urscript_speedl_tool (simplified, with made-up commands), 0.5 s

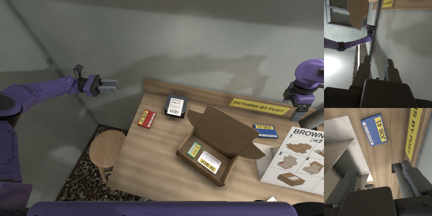R 566 513 356, 31 95 -7, 20 0 98, 94. L -221 479 460, 100 0 -3, 3 1 100, 30. Base. Head 0 55. Camera 1499, 0 82 57, 100 0 0

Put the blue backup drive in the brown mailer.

right: speedl(in_tool([0.032, -0.005, 0.182, -0.04, 0.29, -0.19]), a=5)
right: rq_move(0)
left: speedl(in_tool([0.000, 0.000, 0.000, 0.00, 0.00, 0.00]), a=5)
left: rq_move(173)
set_base([0.000, 0.000, 0.000])
set_head([0.00, 0.00])
